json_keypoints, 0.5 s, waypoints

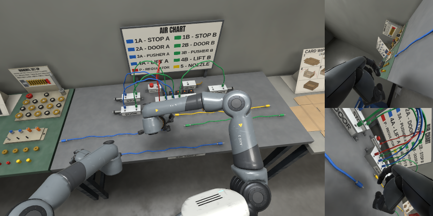R 540 -176 72, -17 -44 -88, 85 -52 10, 10, tips 17 28 107, 26 65 109, 6 44 75, -13 40 66. L 563 308 71, 20 63 -75, -78 -35 -51, 9, tips 18 -28 108, 26 -65 109, 6 -44 74, -13 -40 67. Base. Camera 87 97 854, 57 -29 -77, -49 -87 -3
{"right": {"points": [561.1, -122.7, 177.7, 527.6, -167.8, 70.5, 553.1, -183.5, 73.4], "thumb": [17.2, 27.9, 107.3], "index": [25.6, 65.1, 109.4], "middle": [5.6, 43.8, 74.7], "ring": [-13.1, 39.8, 66.3]}, "left": {"points": [538.3, 231.7, 160.7, 551.1, 302.7, 63.7, 574.2, 313.0, 78.8], "thumb": [17.6, -28.2, 107.8], "index": [25.6, -64.5, 109.2], "middle": [5.6, -43.6, 74.4], "ring": [-13.1, -40.3, 66.7]}, "base": [0.0, 0.0, 0.000]}

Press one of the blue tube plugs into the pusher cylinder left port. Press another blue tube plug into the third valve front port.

{"right": {"points": [580.2, -93.8, 152.9, 539.8, -160.3, 60.3, 565.2, -175.1, 64.6], "thumb": [17.2, 27.8, 107.3], "index": [25.1, 65.1, 109.3], "middle": [5.6, 44.2, 74.6], "ring": [-13.3, 39.9, 65.9]}, "left": {"points": [665.9, 263.9, 144.0, 678.6, 346.0, 56.2, 706.5, 347.3, 66.4], "thumb": [17.5, -28.2, 107.8], "index": [25.5, -64.5, 109.2], "middle": [5.6, -43.6, 74.5], "ring": [-13.1, -40.3, 66.8]}, "base": [-0.1, 0.0, 0.000]}
